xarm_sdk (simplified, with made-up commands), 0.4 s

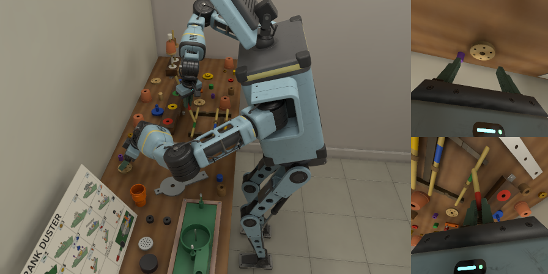R 391 -106 967, 13 -13 -98, 69 72 0, 11. L 617 195 875, 58 0 -82, 0 100 -1, 81. Base. Camera 134 1165 1877, 10 -75 -65, -99 -12 -2
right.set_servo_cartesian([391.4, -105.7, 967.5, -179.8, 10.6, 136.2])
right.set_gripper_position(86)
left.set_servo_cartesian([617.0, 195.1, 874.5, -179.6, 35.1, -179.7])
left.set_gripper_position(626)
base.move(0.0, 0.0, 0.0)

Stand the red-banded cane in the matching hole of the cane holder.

right.set_servo_cartesian([422.6, -103.0, 983.2, -180.1, 24.1, 146.8])
right.set_gripper_position(1)
left.set_servo_cartesian([617.1, 195.0, 874.7, -179.6, 35.1, -179.7])
base.move(-0.2, 0.0, 0.0)
